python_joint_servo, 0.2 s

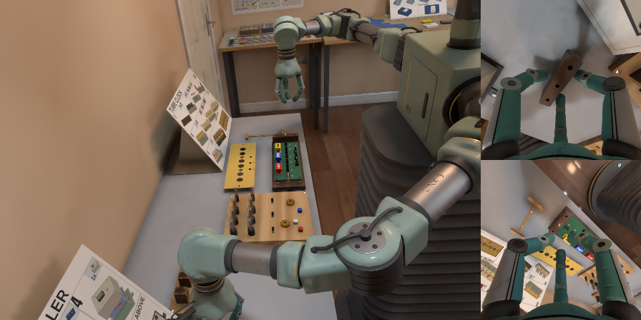R joints 95 75 -86 116 -126 121 80, 394 -404 200, 0 0 -100, -17 99 0, 25, tips 0 -20 146, 18 10 146, -18 10 147. L joints 73 43 -81 62 -130 99 -28, 592 382 27, 0 0 -100, 96 -28 0, 48, tips 0 32 147, 27 -16 147, -27 -16 147. Torso joints 361. Base. Camera 445 815 732, 11 -83 -54, -99 -5 -11
right.servo_j([1.658, 1.308, -1.494, 2.021, -2.207, 2.112, 1.395])
right.gripper.move(0.025)
right.move_thumb(0.000, -0.020, 0.146)
right.move_index(0.018, 0.010, 0.146)
right.move_middle(-0.018, 0.010, 0.147)
left.servo_j([1.281, 0.743, -1.405, 1.075, -2.274, 1.729, -0.493])
left.gripper.move(0.048)
left.move_thumb(0.000, 0.032, 0.147)
left.move_index(0.027, -0.016, 0.147)
left.move_middle(-0.027, -0.016, 0.147)
torso.move(0.361)
base.move(0.000, 0.000, 0.000)

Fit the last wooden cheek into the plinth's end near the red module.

right.move_thumb(0.000, -0.020, 0.147)
right.move_index(0.017, 0.010, 0.147)
right.move_middle(-0.017, 0.010, 0.147)
left.gripper.move(0.036)
left.move_thumb(0.000, 0.024, 0.147)
left.move_index(0.020, -0.012, 0.147)
left.move_middle(-0.020, -0.012, 0.147)
